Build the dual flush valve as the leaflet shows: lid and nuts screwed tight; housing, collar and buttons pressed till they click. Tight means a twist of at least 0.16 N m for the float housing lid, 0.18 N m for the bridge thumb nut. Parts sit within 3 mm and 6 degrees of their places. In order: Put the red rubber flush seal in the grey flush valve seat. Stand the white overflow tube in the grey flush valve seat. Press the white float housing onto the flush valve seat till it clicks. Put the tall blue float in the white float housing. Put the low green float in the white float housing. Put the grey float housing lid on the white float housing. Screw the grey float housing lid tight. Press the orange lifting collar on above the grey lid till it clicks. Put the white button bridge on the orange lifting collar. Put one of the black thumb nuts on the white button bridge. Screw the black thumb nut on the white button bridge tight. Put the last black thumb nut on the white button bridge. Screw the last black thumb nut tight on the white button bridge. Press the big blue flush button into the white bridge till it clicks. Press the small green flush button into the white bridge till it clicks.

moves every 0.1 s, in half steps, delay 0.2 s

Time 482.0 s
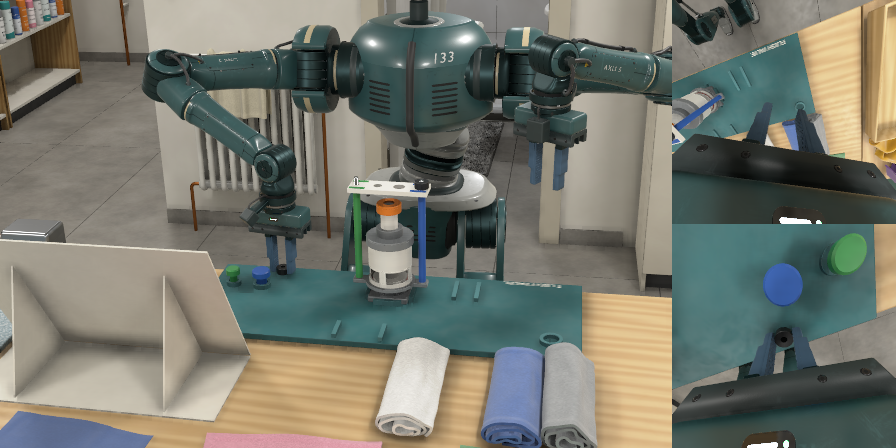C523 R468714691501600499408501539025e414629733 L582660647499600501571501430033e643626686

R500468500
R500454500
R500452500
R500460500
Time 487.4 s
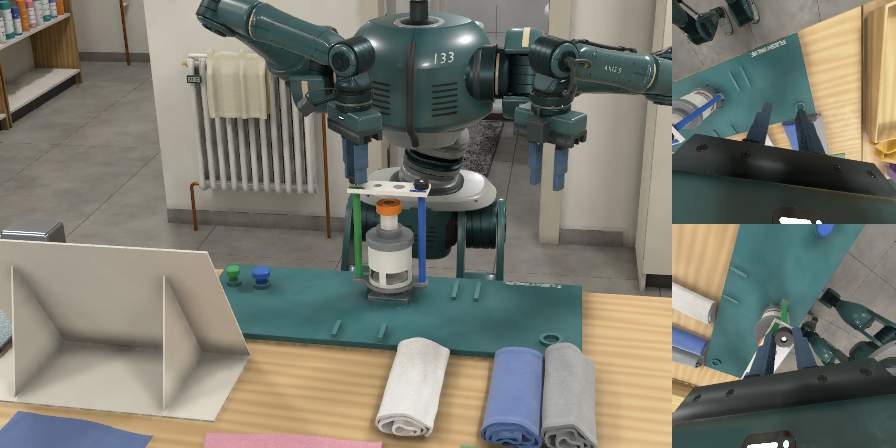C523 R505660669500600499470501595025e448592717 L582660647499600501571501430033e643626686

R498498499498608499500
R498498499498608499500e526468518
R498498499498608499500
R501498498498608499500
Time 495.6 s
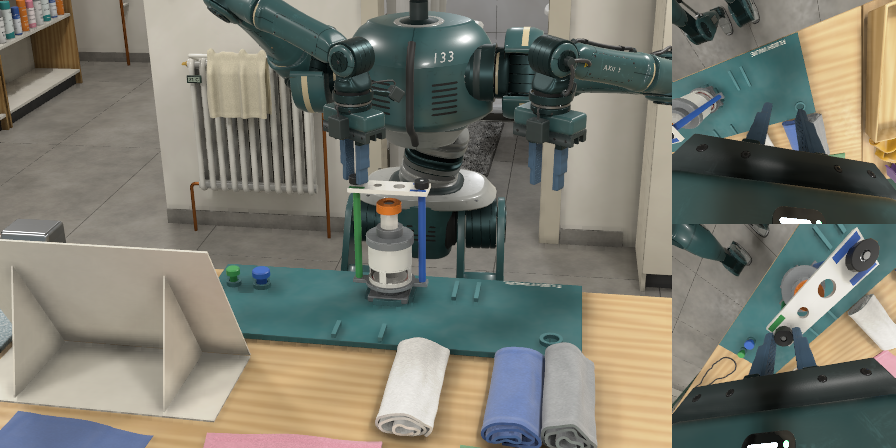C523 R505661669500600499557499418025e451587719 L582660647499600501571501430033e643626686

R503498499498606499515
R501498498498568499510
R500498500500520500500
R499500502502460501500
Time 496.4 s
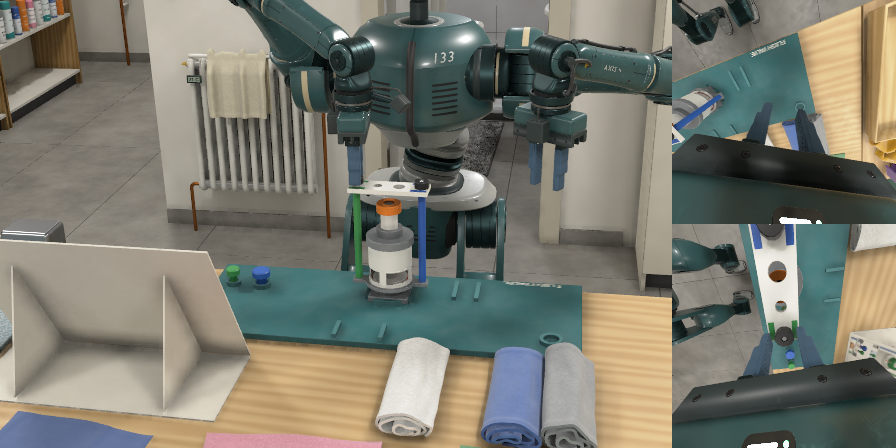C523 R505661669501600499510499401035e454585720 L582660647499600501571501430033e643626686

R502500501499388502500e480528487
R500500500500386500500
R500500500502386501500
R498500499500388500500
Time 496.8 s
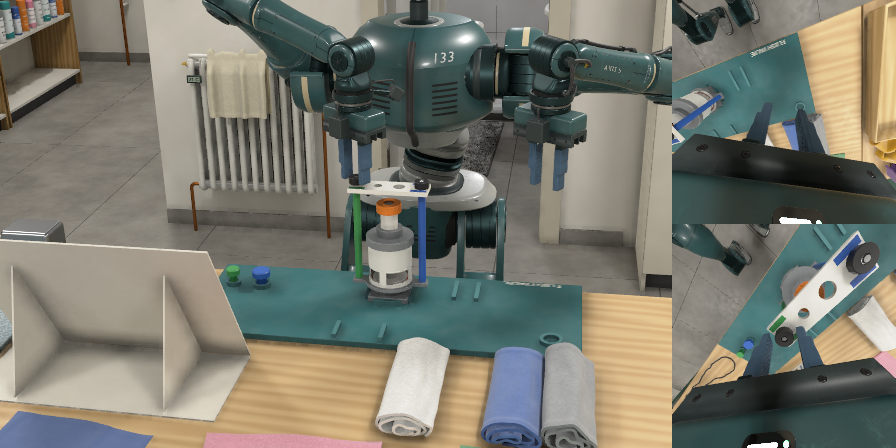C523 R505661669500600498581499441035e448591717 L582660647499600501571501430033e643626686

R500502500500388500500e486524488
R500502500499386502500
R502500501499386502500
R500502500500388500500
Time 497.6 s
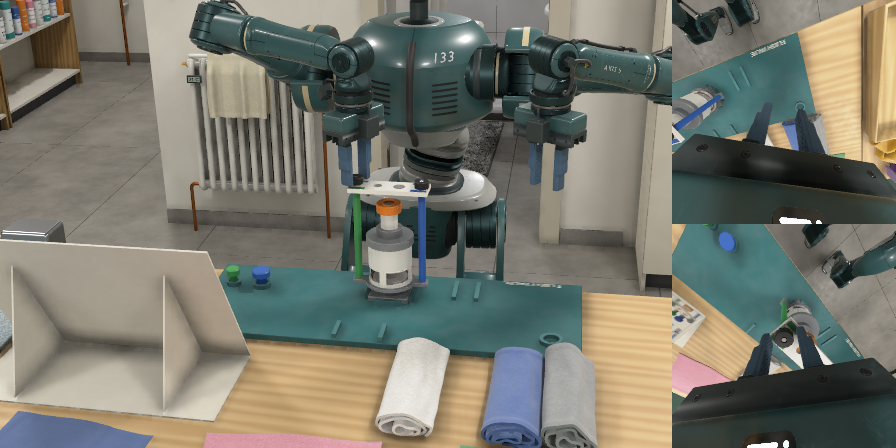C523 R505661669501600498559501581035e443602712 L582660647499600501571501430033e643626686

R500500500500388500500
R500500500502386501500e495520493
R500500500502386501500
R502500501500386500500
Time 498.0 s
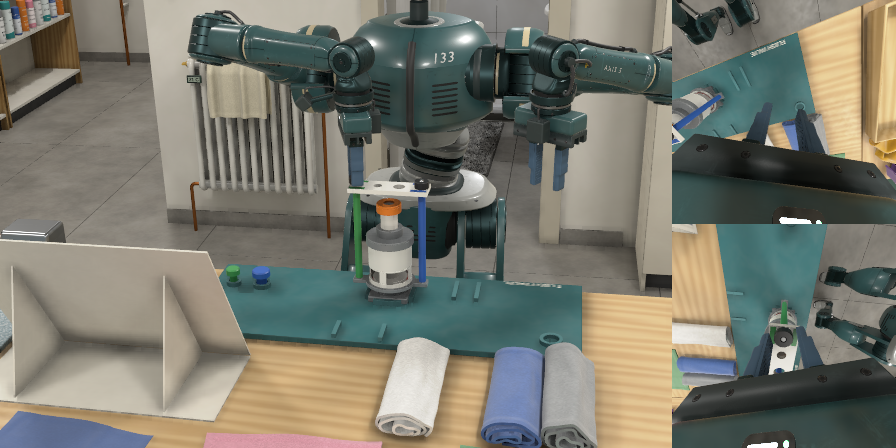C523 R505660669501600498480502598035e441607711 L582660647499600501571501430033e643626686

R500502500500388500500
R500502500499388502500e498516495
R500500500500386500500
R500500500502386501500
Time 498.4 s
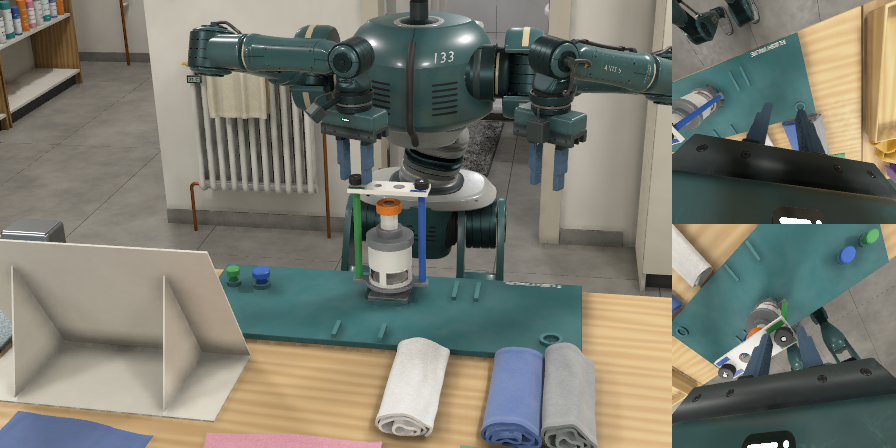C523 R505661669501600499414501550035e441612709 L582660647499600501571501430033e643626686

R500500500500388500500
R500500500499388502500e500512496
R500500500499394502466
R502500501500430500500
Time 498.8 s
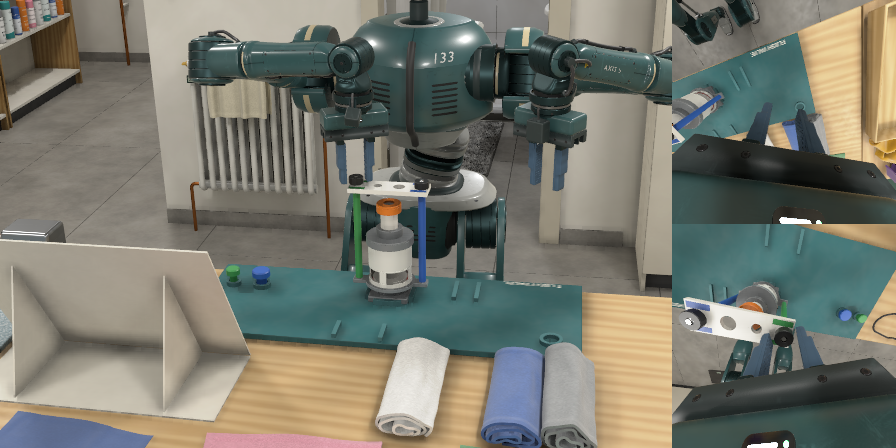C523 R505661669501600499408500460035e440617707 L582660647499600501571501430033e643626686

R500502500500472500500
R500502500500494500500
hold
hold
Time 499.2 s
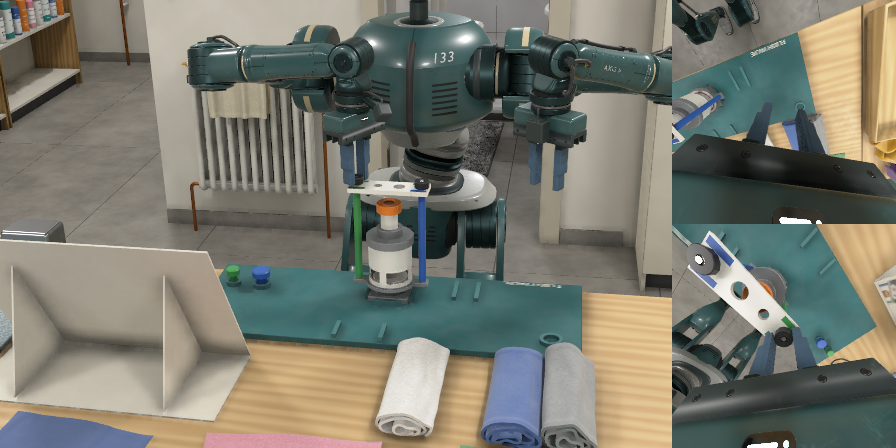C523 R505661669501600498433499426025e440618707 L582660647499600501571501430033e643626686

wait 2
R500500500500546500500
R500500500500592500500e503484504
R500500500500612500500
R500500500500614500500
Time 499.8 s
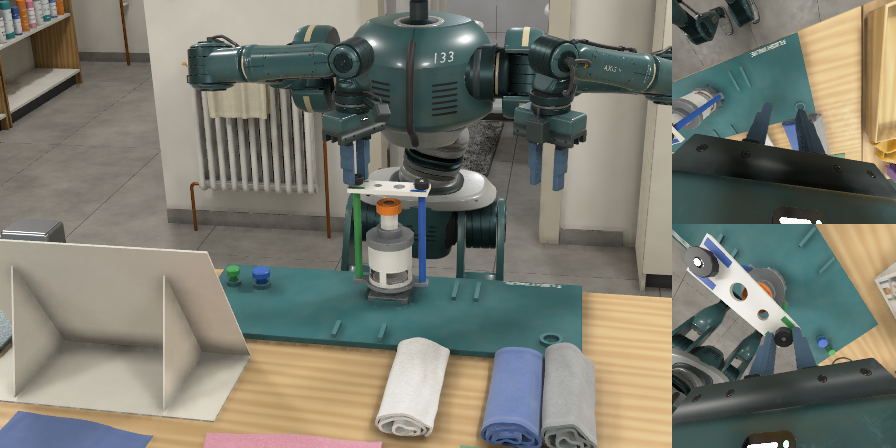C523 R505661669501600498424499435024e440618707 L582660647499600501571501430033e643626686

R500500500500614500500e501480507
R500500500500614500500
R500500500500614500500
R500500500500612500500e503478508
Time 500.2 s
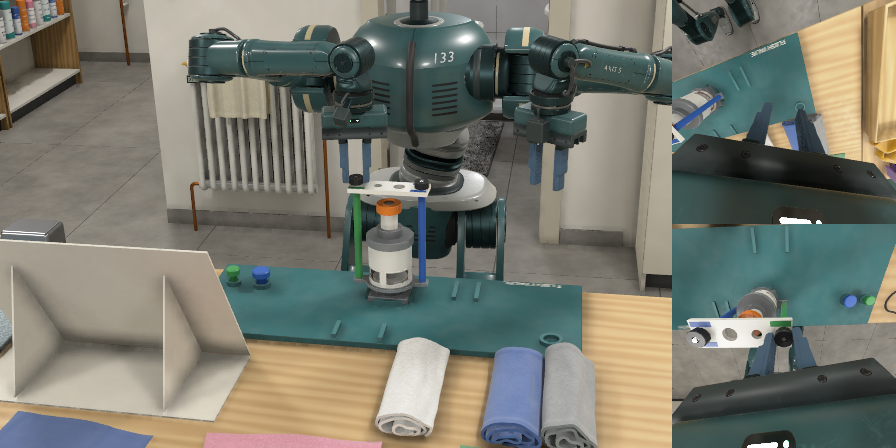C523 R505661669500600499403500523024e441613709 L582660647499600501571501430033e643626686

R500500500498612499500
R500500500498614499500
R500500500498614499500e505478507
R500500500498614499500
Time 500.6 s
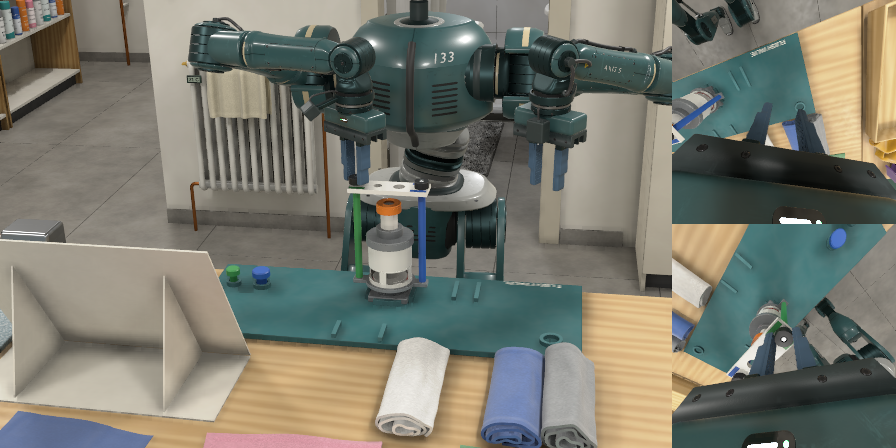C523 R505661669500600499451501587024e441608710 L582660647499600501571501430033e643626686

R500500500498614499500
R498500499498612499500e505474512
R498500499498612499500
R500500500498614499500
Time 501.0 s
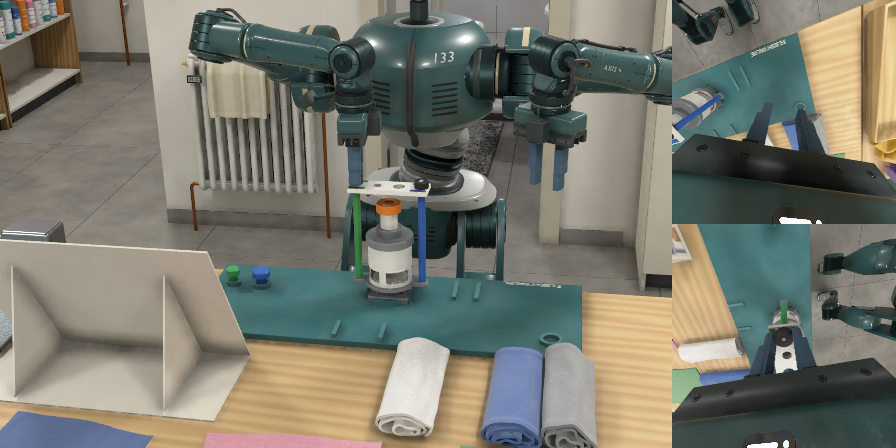C523 R505661669500600499533501595024e443603712 L582660647499600501571501430033e643626686

R500500500498614499500e511470513
R500500500498614499500
R500500500500614500500
R500500500500612500500
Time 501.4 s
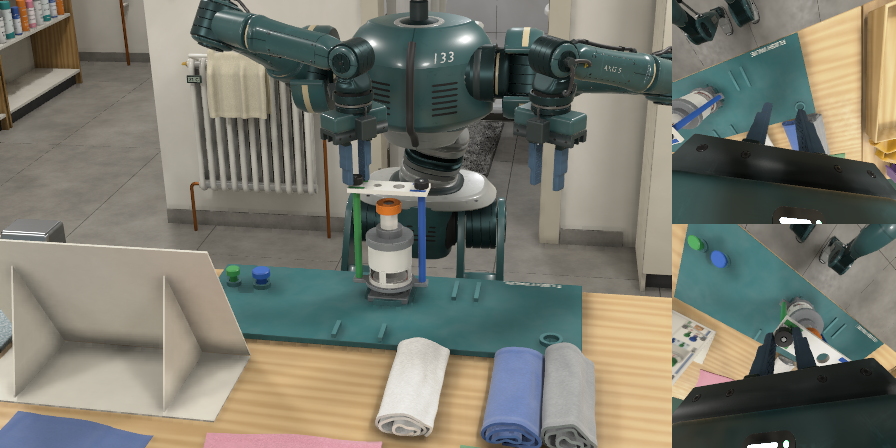C523 R505661669501600499587500548024e444599714 L582660647499600501571501430033e643626686

R500500500500612500500e518468514
R500498500500614500500
R500498500500614500500
R500498500500612500500
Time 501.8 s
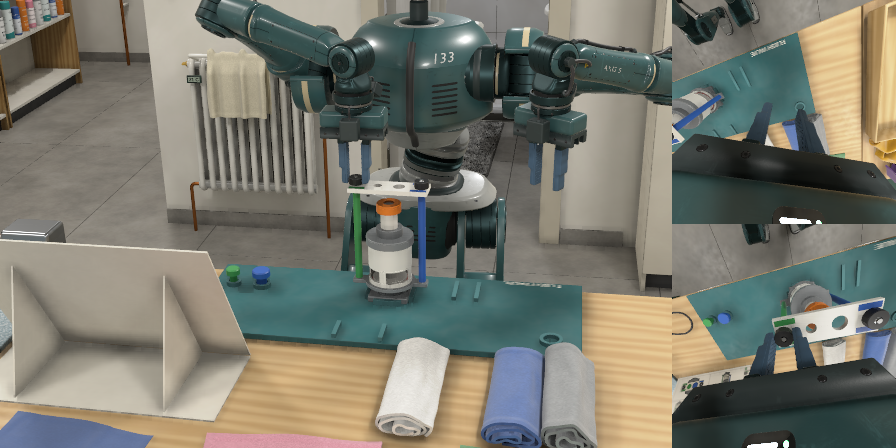C523 R505661669500600499595499468024e447593716 L582660647499600501571501430033e643626686

R500498500498612499500
R500498500498614499500e528466519
R500498500498614499500
R500498500498606499514
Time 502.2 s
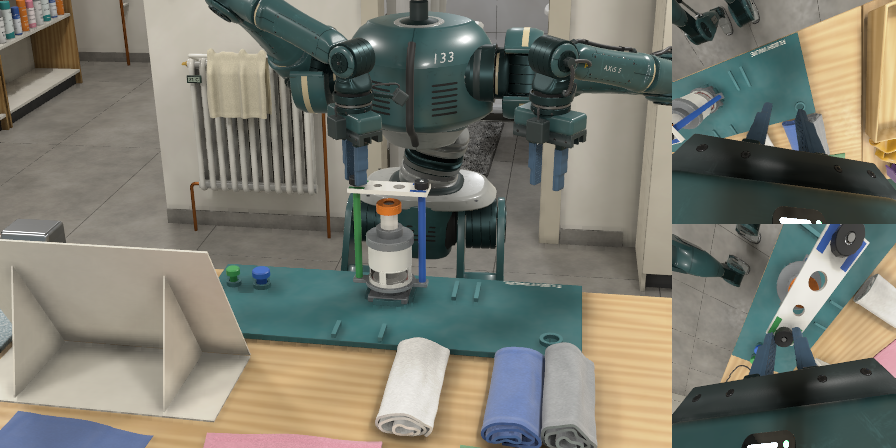C523 R505661669500600499539499408024e452587719 L582660647499600501571501430033e643626686

R501498498498568499510
R498498499500520500500
R498500499500460500500
R500500500500414500500
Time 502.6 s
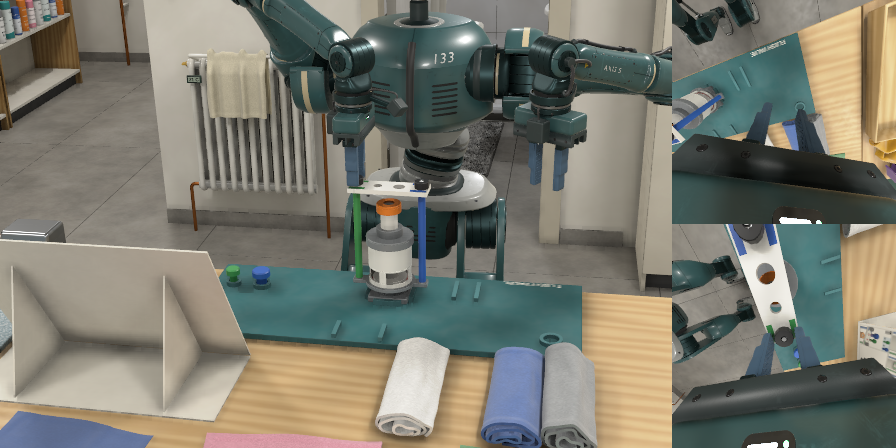C523 R505661669500600499470499405034e458581722 L582660647499600501571501430033e643626686

R500502500500394500500
R500502500499388502500
R500500500499388502500e478526486
R500500500500390500500
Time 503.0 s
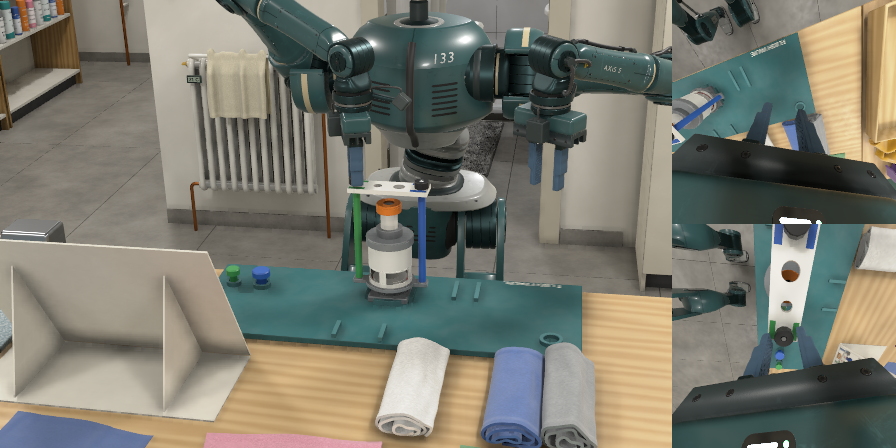C523 R505661669501600499519499402034e453586720 L582660647499600501571501430033e643626686

R500502500500390500500
R500502500499388502500
R500500500499388502500
R500500500502390501500e488524489
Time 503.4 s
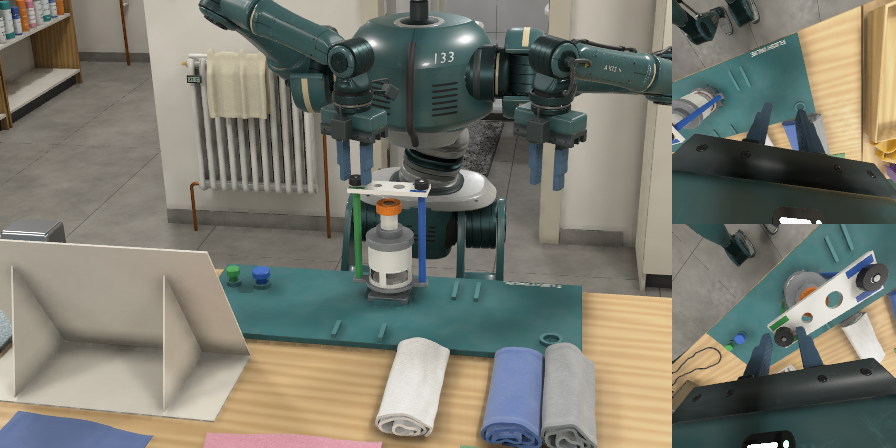C523 R505661669501600499585499448034e448592717 L582660647499600501571501430033e643626686

R500500500502390501500
R500500500500388500500
R499502502500388500500
R500502500499390502500
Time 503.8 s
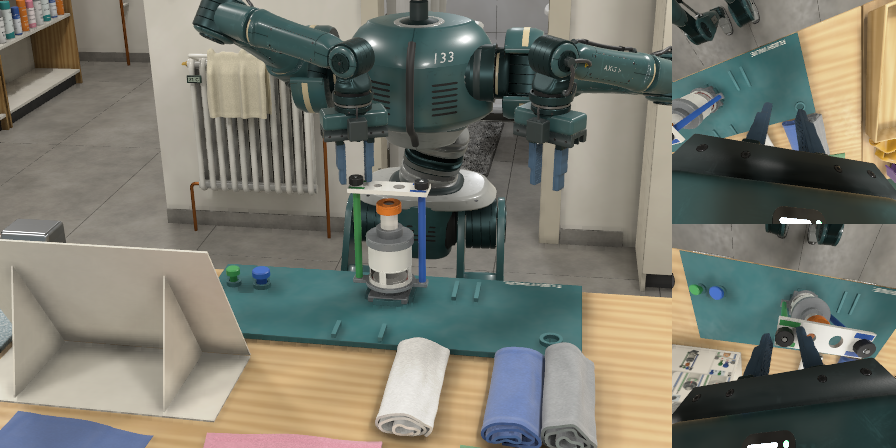C523 R505661669500600499596500527034e445598714 L582660647499600501571501430033e643626686

R500500500499390502500e493520492
R502500501500390500500
R502500501502388501500
R500502500502388501500e497520492
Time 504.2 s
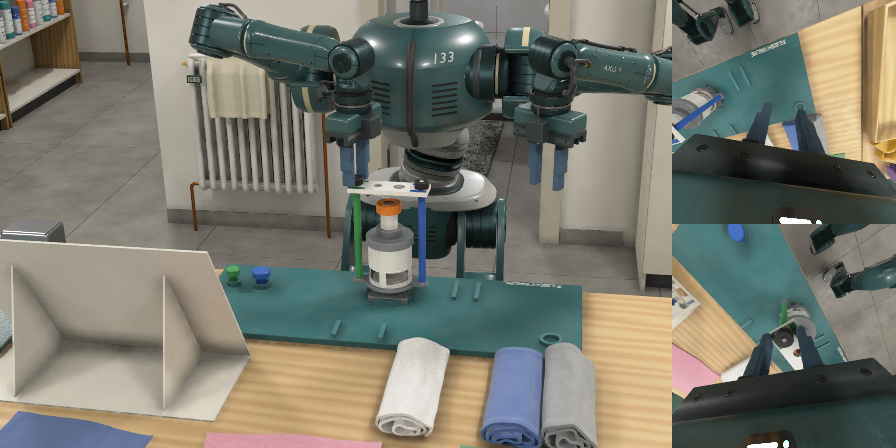C523 R505661669500600498546501589034e443604712 L582660647499600501571501430033e643626686

R500500500500390500500
R500500500500390500500
R500500500500388500500
R500502500500388500500
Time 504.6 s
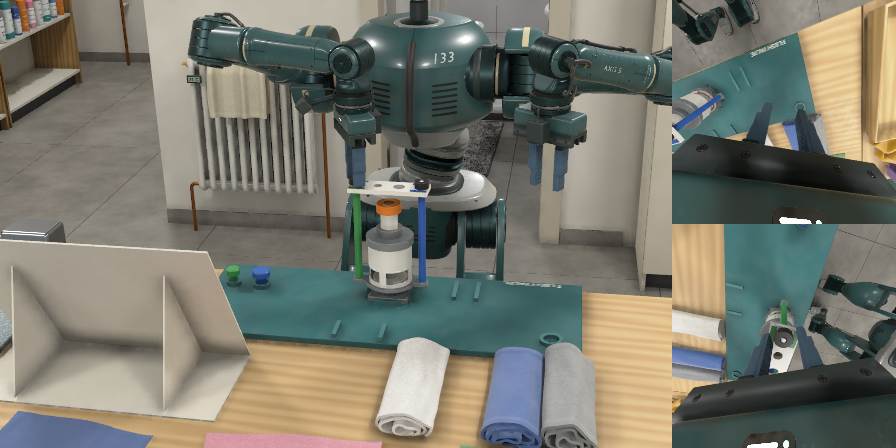C523 R505661669501600499457502590034e441609710 L582660647499600501571501430033e643626686

R500500500500388500500e498514495
R500500500499396502466
R500500500499434502500
R500502500502472501500
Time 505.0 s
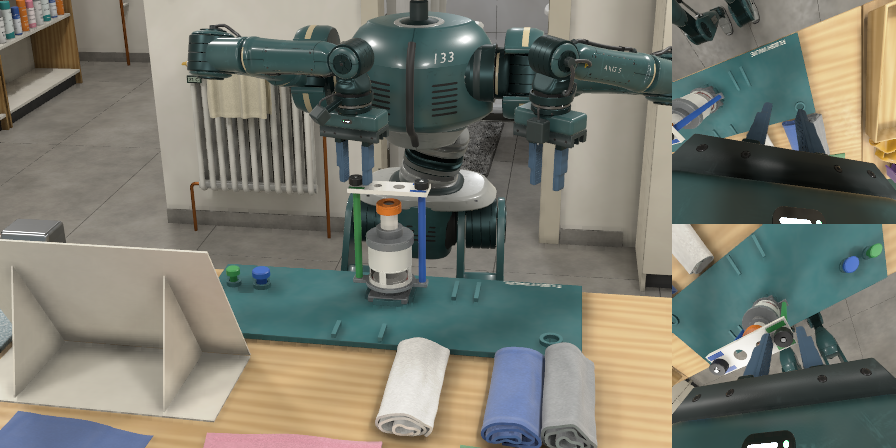C523 R505661669501600499405501530034e440613709 L582660647499600501571501430033e643626686

hold
hold
hold
hold
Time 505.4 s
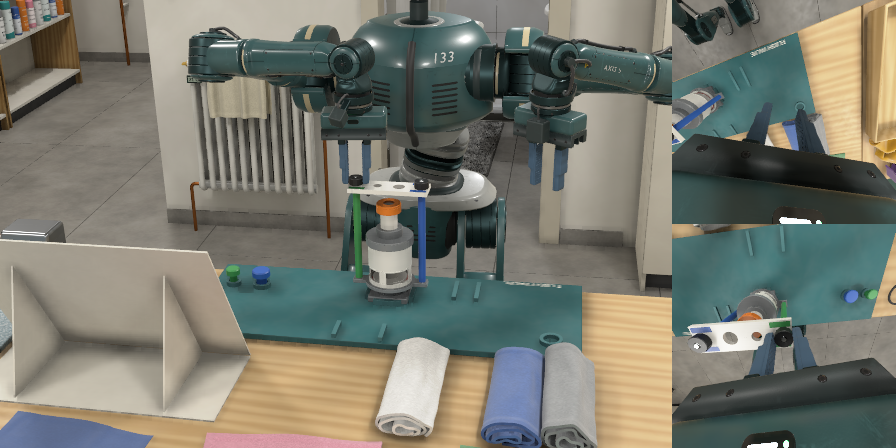C523 R505661669500600499400500509025e441614708 L582660647499600501571501430033e643626686

hold
R500500500500546500500
R500500500500592500500
R500500500500610500500e503478508
R500500500498612499500
R500500500498612499500
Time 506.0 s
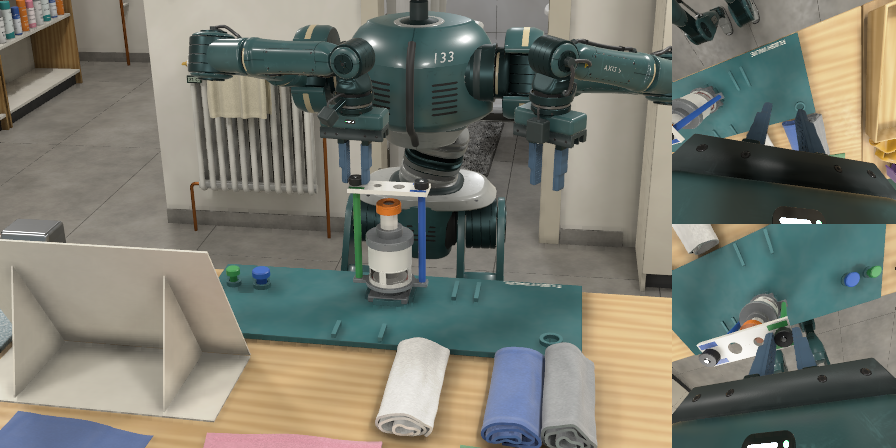C523 R505661669500600499409501541025e441613708 L582660647499600501571501430033e643626686

R500500500498612499500
R500500500498612499500e504476509
R500500500498612499500
R500500500498612499500
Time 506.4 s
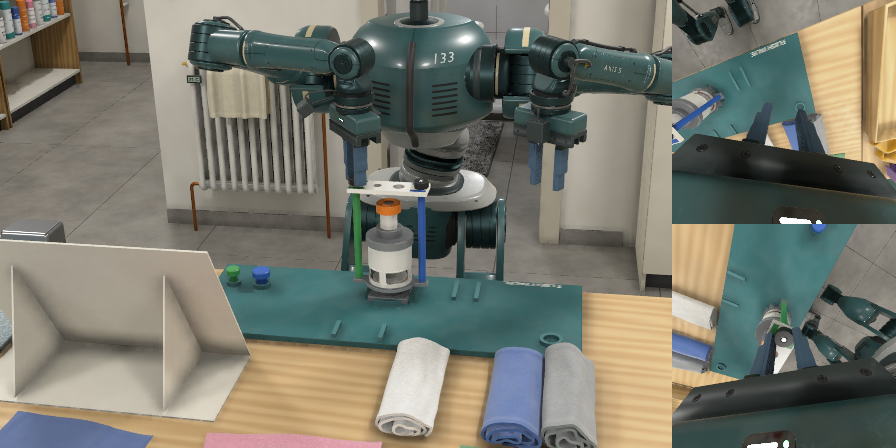C523 R505661669500600499468501595025e441609710 L582660647499600501571501430033e643626686

R500500500498612499500e506474510
R498500499498610499500
R498498499498610499500
R498498499500612500500e512472511
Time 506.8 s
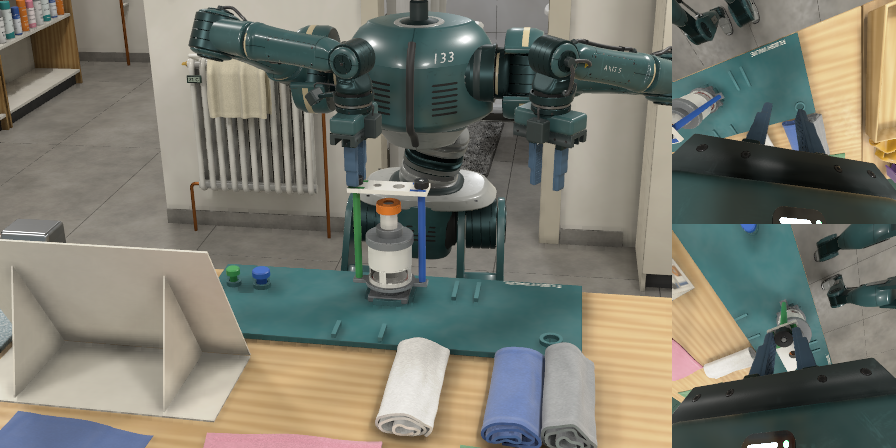C523 R505661669500600499548501588025e443604712 L582660647499600501571501430033e643626686

R500498500500612500500
R500498500500612500500
R500498500500612500500
R500498500500612500500e518468514
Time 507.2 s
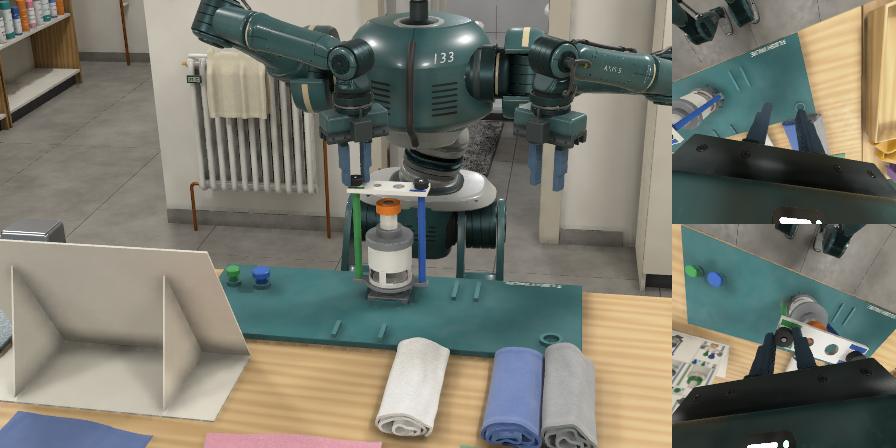C523 R505661669501600499597500525025e445598714 L582660647499600501571501430033e643626686

R500498500500612500500
R500498500498612499500
R500498500498612499500
R500498500498610499500
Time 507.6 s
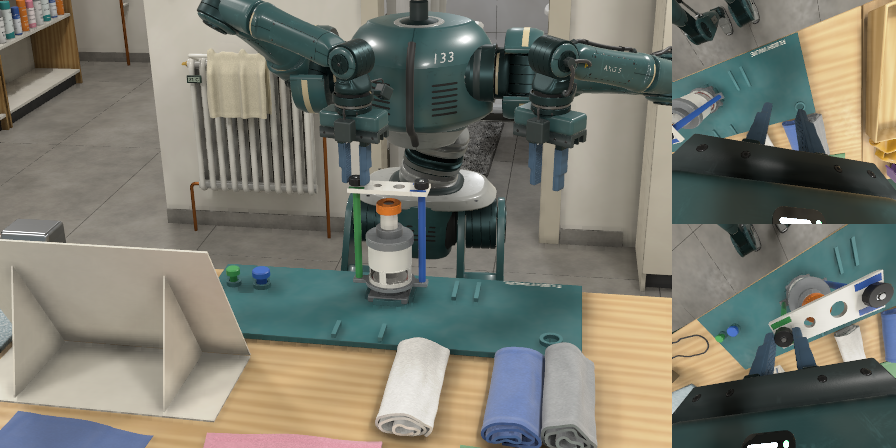C523 R505661669500600499584499445025e448592717 L582660647499600501571501430033e643626686

R500498500500610500500e529464518
R500498500498612499500
R500496500498604499514
R501496498498568499510
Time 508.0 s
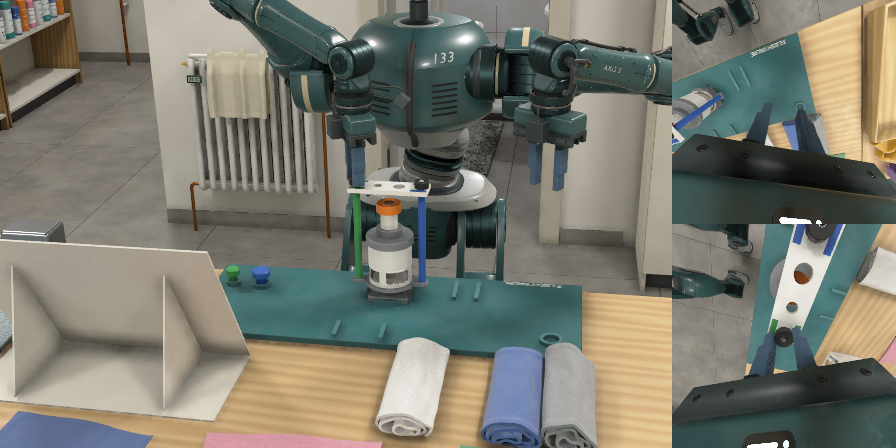C523 R505662669500600499507499400025e455584721 L582660647499600501571501430033e643626686

R501498498500520500500
R500502500500460500500
R499502502500414500500
R499502502499394502500
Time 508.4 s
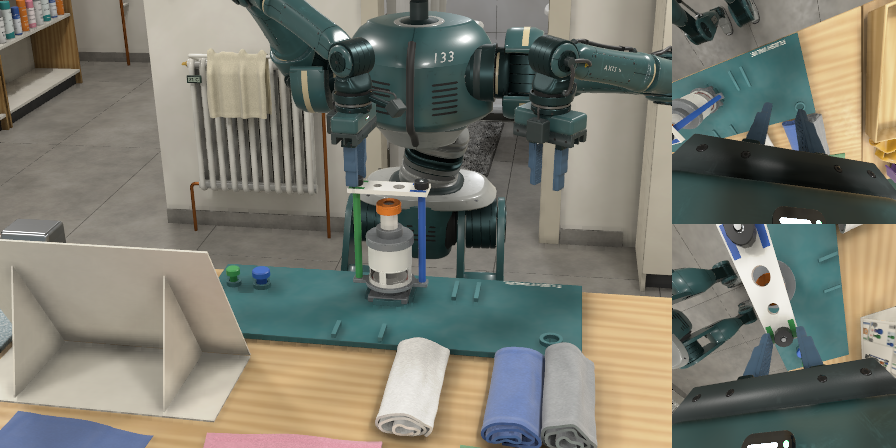C523 R505661669500600499471499404035e456582721 L582660647499600501571501430033e643626686

R500500500499390502500
R500500500502388501500
R498500499502390501500
R500502500499390502500e483526489
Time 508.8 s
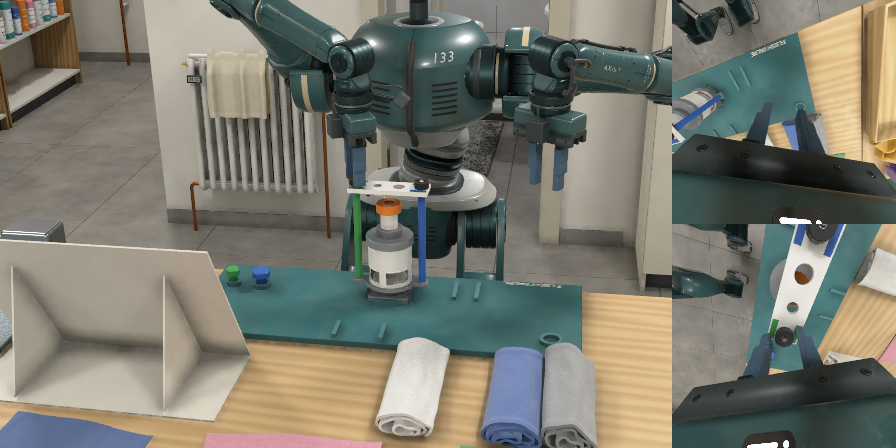C523 R505661669500600498537498407035e451587719 L582660647499600501571501430033e643626686

R500500500499390502500
R502500501500388500500
R500500500500390500500
R500502500500390500500
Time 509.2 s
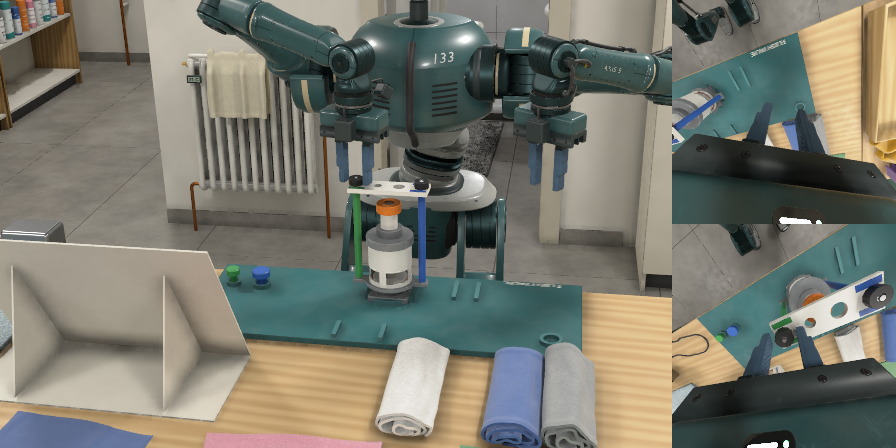C523 R505661669500600499596500474035e446596715 L582660647499600501571501430033e643626686

R500500500500390500500e491522491
R500500500500390500500
R500500500499388502500
R500502500499388502500
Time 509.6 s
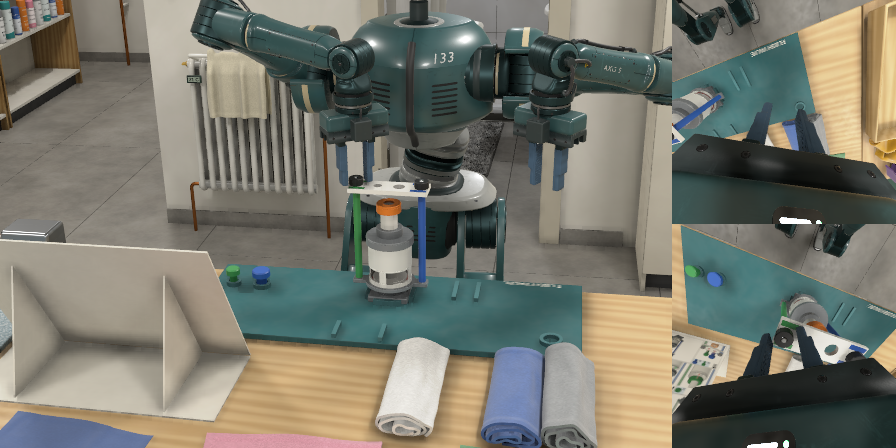C523 R505661669501600499590500543035e444600713 L582660647499600501571501430033e643626686

R500502500502390501500
R500500500502390501500e496518491
R500500500500390500500
R502500501500388500500
